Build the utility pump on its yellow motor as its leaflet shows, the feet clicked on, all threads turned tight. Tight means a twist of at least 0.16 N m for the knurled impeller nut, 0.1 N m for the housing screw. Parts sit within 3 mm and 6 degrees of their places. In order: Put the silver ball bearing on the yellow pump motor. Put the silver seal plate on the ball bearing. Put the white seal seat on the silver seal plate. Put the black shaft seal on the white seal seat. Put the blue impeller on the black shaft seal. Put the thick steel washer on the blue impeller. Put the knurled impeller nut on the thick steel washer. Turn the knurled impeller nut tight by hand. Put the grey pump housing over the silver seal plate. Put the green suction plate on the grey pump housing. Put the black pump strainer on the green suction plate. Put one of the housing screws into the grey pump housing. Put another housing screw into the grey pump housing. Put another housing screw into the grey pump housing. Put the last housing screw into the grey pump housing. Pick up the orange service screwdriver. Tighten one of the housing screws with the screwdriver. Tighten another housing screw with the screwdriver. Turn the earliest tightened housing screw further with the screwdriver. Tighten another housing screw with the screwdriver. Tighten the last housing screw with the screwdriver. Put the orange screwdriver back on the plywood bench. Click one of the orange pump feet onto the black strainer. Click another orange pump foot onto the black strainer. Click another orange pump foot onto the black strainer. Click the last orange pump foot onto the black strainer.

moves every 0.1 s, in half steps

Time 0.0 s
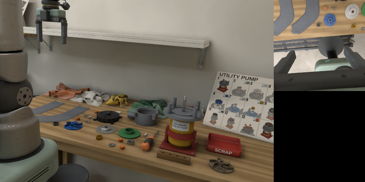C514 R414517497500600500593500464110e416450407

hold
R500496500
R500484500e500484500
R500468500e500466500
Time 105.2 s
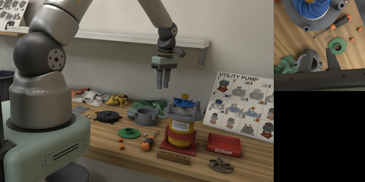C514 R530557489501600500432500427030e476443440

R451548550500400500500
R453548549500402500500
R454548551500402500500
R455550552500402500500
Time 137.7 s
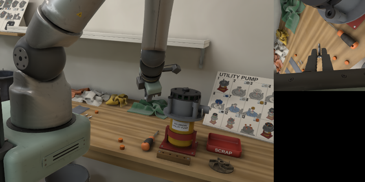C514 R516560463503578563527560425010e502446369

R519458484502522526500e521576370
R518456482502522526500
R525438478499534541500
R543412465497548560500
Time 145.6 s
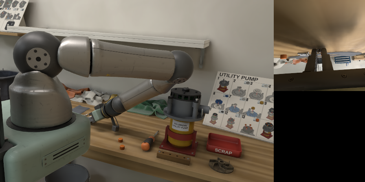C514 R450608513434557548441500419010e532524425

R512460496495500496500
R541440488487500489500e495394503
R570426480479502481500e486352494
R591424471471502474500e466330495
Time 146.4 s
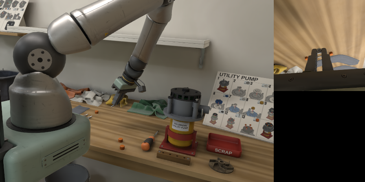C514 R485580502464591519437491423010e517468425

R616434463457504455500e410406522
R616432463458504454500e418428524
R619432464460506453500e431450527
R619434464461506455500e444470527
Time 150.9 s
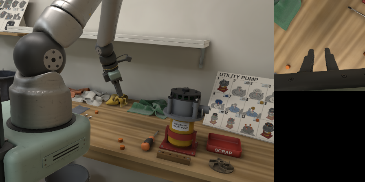C514 R484574514531592525538512408024e480448444

R394542552514428484500e461524551
R392544553514432479500e468538559
R394546552516436478500
R396548551515442477500
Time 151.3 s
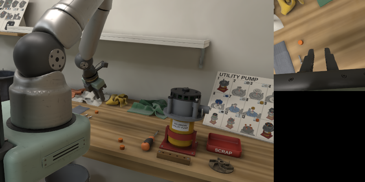C514 R460584525526583549579510440024e473456457

R400550551515450477500
R412550543514460479500
R431546533510472484500
R459536521506484490500e473544534
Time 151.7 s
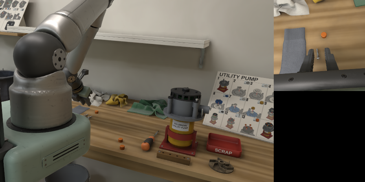C514 R443595534522576562593502464024e467470470

R480526510504490494500
R495514503
hold
hold
hold
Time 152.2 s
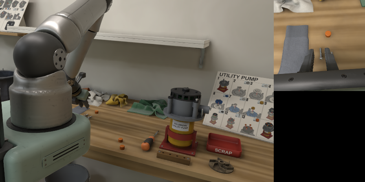C514 R441597534522574563594500467024e465474473

R501516502
R501534502
R502544504
R501540502502500499500
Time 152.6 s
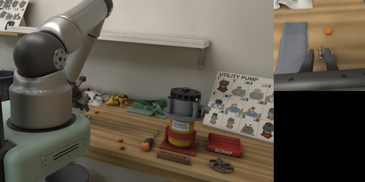C514 R442604535522575563594500467024e465480476

R503532501
R500524500
R500514500
R500504500
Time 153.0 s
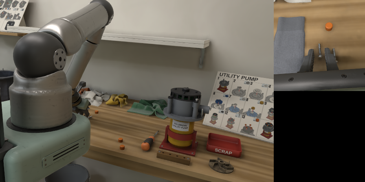C514 R442609535522574563594500467024e466485478

hold
R500500500500500500476
R500500500
hold
hold
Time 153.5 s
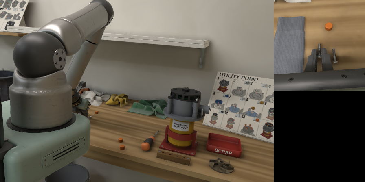C514 R442609535522574563594500467010e466485478

hold
hold
R502482499499500498500
R508462494497498495500
R532442475491490487500e493428468
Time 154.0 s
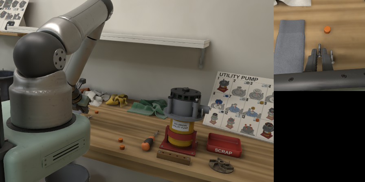C514 R443603534523574563595497468010e465481476

R559432454485482476500e490406454
R575430441478476466500
R583434435473470460500
R587438433469466457500
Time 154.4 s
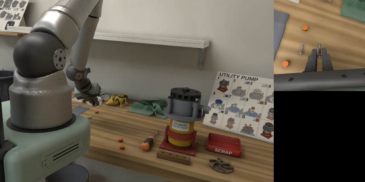C514 R458590522530577556595473487010e463461465

R588440430466464455500
R588442430460460453500e456428440
R590442429456458453500
R591442428452456455500
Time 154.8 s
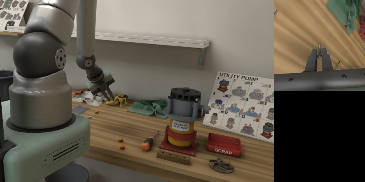C514 R477577507541579544579444526010e455445451

R591442428449456457500
R591444428445456459500
R591446428444456461500
R591446428445456467500
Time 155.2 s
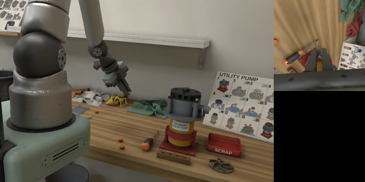C514 R499563489554580527540448575010e449436439

R590448429447458471500
R590448429448462473500
R590450429448464477500
R590452427450466481500
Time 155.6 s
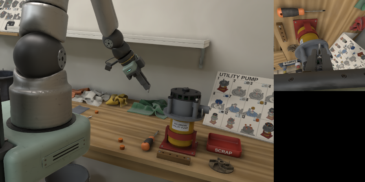C514 R518552473562577513508477597010e451431429

R590456427456470484500
R582468436463476490500
R567484447473482491500
R540504468484490495500
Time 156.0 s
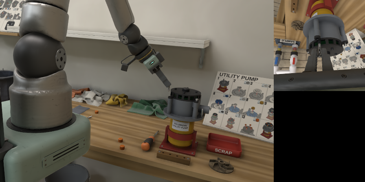C514 R535546460567574505491502600010e455429423

R514518488e502510526
R502516499497500499500
hold
hold
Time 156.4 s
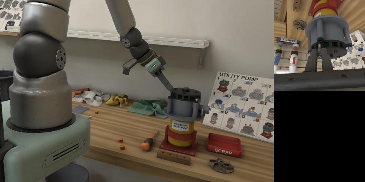C514 R535549459567574504491504599010e455431427

hold
R500506504500498500500
R500510504
R502512504
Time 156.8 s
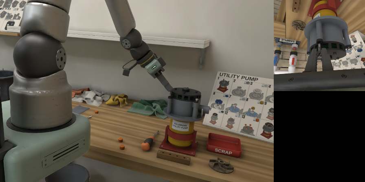C514 R535550460567574504490504599010e456431428

R501514502
R501516502
R500518500
R500520500
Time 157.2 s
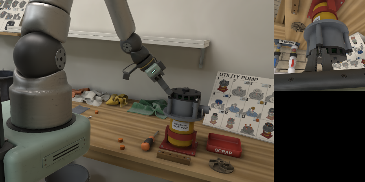C514 R536554460567574504490504599010e457433432

R500518500
R500512500
hold
hold
hold
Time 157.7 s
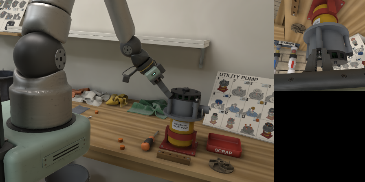C514 R536556460567574504490504599010e458434434

R500500500502500499510
R500500500502500499509
hold
hold
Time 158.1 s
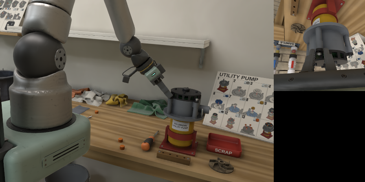C514 R536556460567574505490503599019e458434434

R498490501
R494472505500498500500
R469478523500492500500
R432506551501484502500
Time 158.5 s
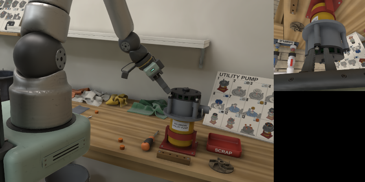C514 R533553462567574507487503599019e456432430

R407530573502474504500
R399542579504468503500
R398546577505464502505
R397546580504460500500
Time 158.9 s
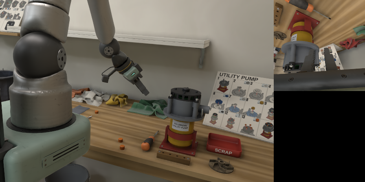C514 R511561479563574523465500594024e452434436

R396546578506458499500
R394548579508456498500e487534554
R396550578509456495500
R396550578508456494500
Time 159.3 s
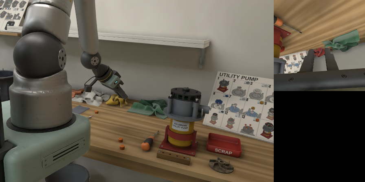C514 R489571496553571546437497578024e449442448

R396548578510456493500
R396550578512458492500
R398554577512462492500e462568567
R401556574511466490500
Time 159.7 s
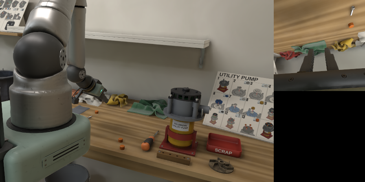C514 R466583513540564565416497554024e443455463

R408556565511470490500
R423554555508476494500
R447548541506484495500
R469536523503492496500
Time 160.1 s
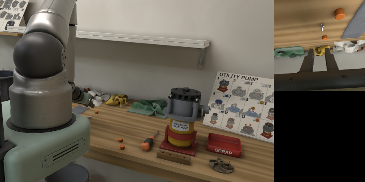C514 R449594526531558575408499538024e435470473

R487522509502496499500
R497508504
hold
hold
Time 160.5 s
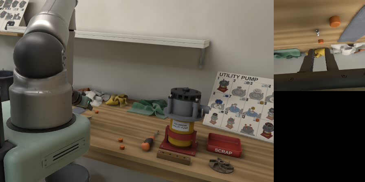C514 R447597527530557576407499537024e434473475

hold
R502518499
R503536501499502498500
R502544504
